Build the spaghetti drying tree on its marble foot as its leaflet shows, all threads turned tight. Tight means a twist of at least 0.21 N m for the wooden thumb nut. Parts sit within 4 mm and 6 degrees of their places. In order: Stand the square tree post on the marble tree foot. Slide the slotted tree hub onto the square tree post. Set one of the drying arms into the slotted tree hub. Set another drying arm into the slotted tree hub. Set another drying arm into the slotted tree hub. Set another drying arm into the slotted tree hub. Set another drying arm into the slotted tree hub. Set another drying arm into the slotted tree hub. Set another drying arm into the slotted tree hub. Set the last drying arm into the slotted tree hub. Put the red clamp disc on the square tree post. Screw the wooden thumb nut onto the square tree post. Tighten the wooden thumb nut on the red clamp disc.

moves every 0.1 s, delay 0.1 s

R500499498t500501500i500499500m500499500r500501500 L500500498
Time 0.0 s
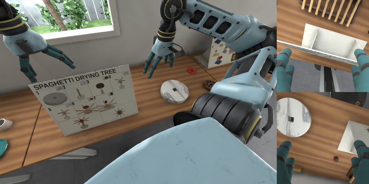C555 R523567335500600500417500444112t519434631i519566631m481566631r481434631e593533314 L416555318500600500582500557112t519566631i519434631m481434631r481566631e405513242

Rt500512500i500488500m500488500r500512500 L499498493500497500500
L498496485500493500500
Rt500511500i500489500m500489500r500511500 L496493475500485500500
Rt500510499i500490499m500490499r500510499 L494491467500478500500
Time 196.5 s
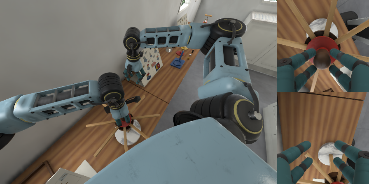C555 R493594344500600500589501454042t518471631i519529631m481529631r481471631e568532330 L480602288500600499556499417024t519520631i519480631m481480631r481520631e410549257

L500499499500430500500e501505500
L500499499500430501500
L500500498500430501500
L500500498500430500500
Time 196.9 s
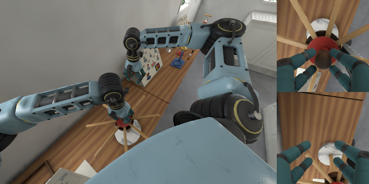C555 R493594344500600500589501454042t518471631i519529631m481529631r481471631e568532330 L480603289500600500599500486024t519520631i519480631m481480631r481520631e410551257

L500500498500430500500
L499499498500429500500
L499500498500429500500
L500500498500429500500
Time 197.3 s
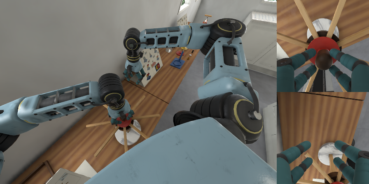C555 R493594344500600500589501454042t518471631i519529631m481529631r481471631e568532330 L480603288501600500576500565024t519520631i519480631m481480631r481520631e410552257

L500500499500430500500
L500499499500430501500
L500499499499430501500e501507500
L500499498499430500500
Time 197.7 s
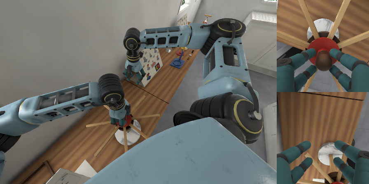C555 R493594344500600500589501454042t518471631i519529631m481529631r481471631e568532330 L480603289500600500503500600024t519520631i519480631m481480631r481520631e411553257

L500500498500430500500
L499500498500430500500
L499500499500429500500
L500499499500429500500
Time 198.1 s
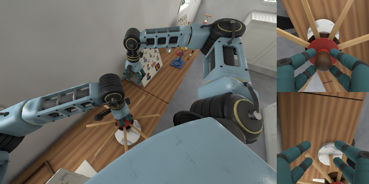C555 R493594344500600500589501454042t518471631i519529631m481529631r481471631e568532330 L480603288500600500428500569024t519520631i519480631m481480631r481520631e411555257

L500499498500433500500
L500500498500453500500
hold
L500500499500492500500
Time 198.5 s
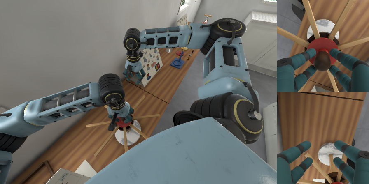C555 R493594344500600500589501454042t518471631i519529631m481529631r481471631e568532330 L480603288500600500400500506024t519520631i519480631m481480631r481520631e411557257

hold
hold
Lt500495500i500505500m500504500r500494500
L500499498500501500500
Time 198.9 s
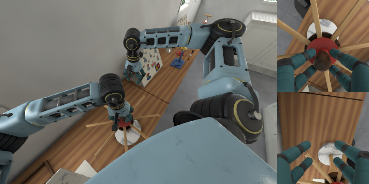C555 R493594344500600500589501454042t518471631i519529631m481529631r481471631e568532330 L480603289500600500400500502024t519520631i519480631m481480631r481520631e411557257

Lt500495500m500504500r500494500
Lt500495500i500505500m500504500r500494500
Lt500495500i500505500m500504500r500494500
L499500499500501500500t500495500m500505500r500494499
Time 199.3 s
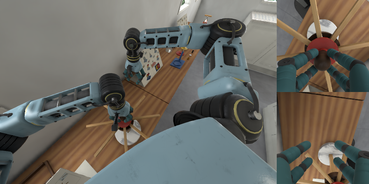C555 R493594344500600500589501454042t518471631i519529631m481529631r481471631e568532330 L480603288500600500400500503012t519513631i519485631m481484631r481514632e411556257

Lt500494500i500499500m500499500r500499499
L499500499500505500500t500497498i500504498m500505498r500494497
L500500498500524500500t500494496i500511495m500511495r500487494
L500500498500546500500t500493495i500515494m500515494r500484493
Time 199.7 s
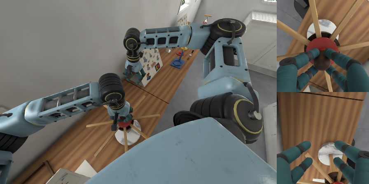C555 R493594344500600500589501454042t518471631i519529631m481529631r481471631e568532330 L480603289500600500400500507007t519509631i519486631m481484631r481512631e411556257

L500499498500562500500t500495497i500511496m500511496r500488495
L500499498501568500500t499494498i500511496m500511496r500487495
L500499498501570500500t499493498i500512495m500513495r500486494
L500499498500570500500t499492497i500514494m500514494r500484493
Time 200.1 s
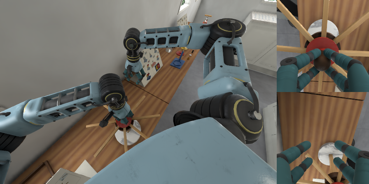C555 R493594344500600500589501454042t518471631i519529631m481529631r481471631e568532330 L480603288500600500429500570003t519508630i519489630m481487630r481510631e411554257

L499499499500571500500
L500499499500571500500
L500499498500571500500
L500499498500570500500
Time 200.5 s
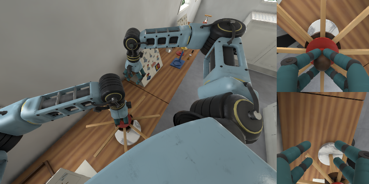C555 R493594344500600500589501454042t518471631i519529631m481529631r481471631e568532330 L480603289500600500505500600002t519507630i519490630m481487630r481510631e411552257

L500499498500570500500
L499499498501570500500
L499499498501571499500
L499499498500571499500e498499499
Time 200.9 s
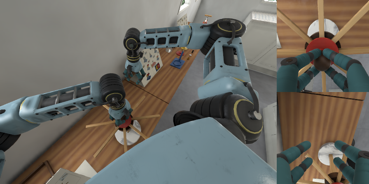C555 R493594344500600500589501454042t518471631i519529631m481529631r481471631e568532330 L480603288500600500577500563001t519507630i519490630m481487630r481510631e410551257

L500499499500570500500
L500499499500570500500
L500499499500570500500
L500499498500571500500
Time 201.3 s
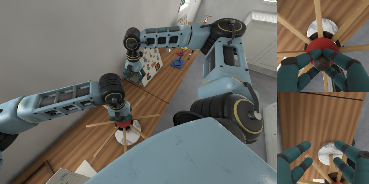C555 R493594344500600500589501454042t518471631i519529631m481529631r481471631e568532330 L480603289500600500599500485001t519507630i519490630m481487630r481510631e411550257

L500499498500571500500
L500499498500571499500
L499499498500570499500
L499499498500570500500
